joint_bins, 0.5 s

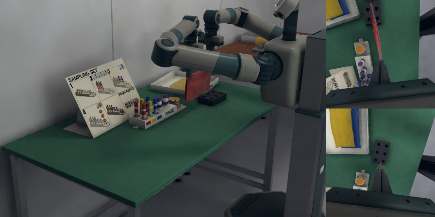R joints 104 16 -81 111 -73 97 4, 471 13 220, 0 0 -100, -100 -5 0, 2. L joints 106 48 -83 125 110 -99 -8, 461 218 220, -1 0 -100, -100 -5 1, 2. Torso joints 610. Base. Camera -763 2037 899, 56 -74 -36, -79 -61 1

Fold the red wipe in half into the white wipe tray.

125 169 131 131 126 140 84 0 131 81 121 101 124 138 154 4 128 128 128 128
